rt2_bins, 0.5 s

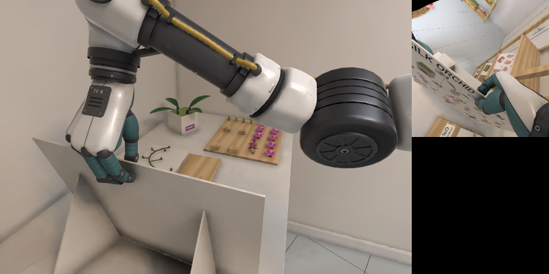R 472 -548 1118, -18 -21 -96, 62 73 -27, 0, tips 14 40 123, 22 53 124, 8 52 125, -10 43 56, -22 42 51. Base. Camera 466 -233 1333, -32 -83 -46, -94 35 2

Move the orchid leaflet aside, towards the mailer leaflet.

0 124 123 98 122 133 128 254 128 128 128 128 129 128 127 125 126 128 128 128 128 128 128 128 128 128
